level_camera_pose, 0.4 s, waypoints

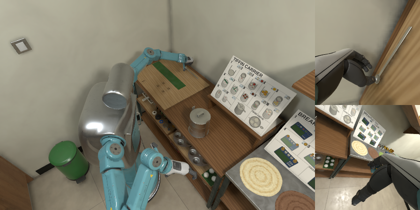R 24 895 355, 0 100 0, 100 0 -4, 96, tips 15 -12 123, 21 106 124, 4 106 125. L 161 1130 1424, -16 88 45, -87 8 -48, 24, tips 15 -27 125, 24 -66 125, 7 -66 125. Base. Camera 1947, -6 75 65, 100 9 0
R506724339500600500600500496096t500500500i500500500m500500500 L540783606484588545413508452024t500500500i500500500m500500500 B500500500

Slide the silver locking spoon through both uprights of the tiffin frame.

L541793607484588544414510450024
